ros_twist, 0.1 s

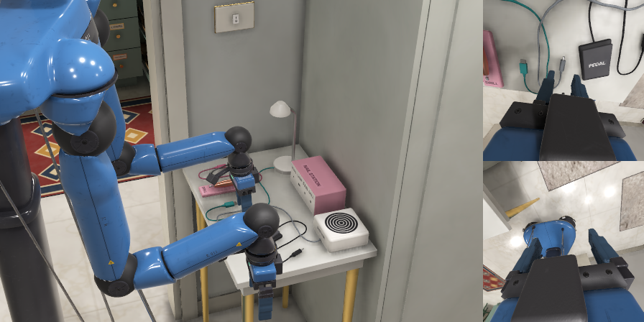R 409 -212 875, 0 0 -100, 0 -100 0, 94. L 455 232 791, 8 1 -100, 12 -99 0, 35. Base. Camera 165 -1335 2037, 15 81 -57, 98 -18 0

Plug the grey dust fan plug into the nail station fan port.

right_twist: {linear: {x: 0.000, y: 0.000, z: 0.000}, angular: {x: 0.00, y: 0.00, z: 0.00}}
right_gripper: {position: 0.094}
left_twist: {linear: {x: -0.002, y: 0.002, z: -0.045}, angular: {x: 0.00, y: 0.00, z: 0.00}}
left_gripper: {position: 0.031}
cmd_vel: {linear: {x: 0.000, y: 0.000}, angular: {z: 0.00}}
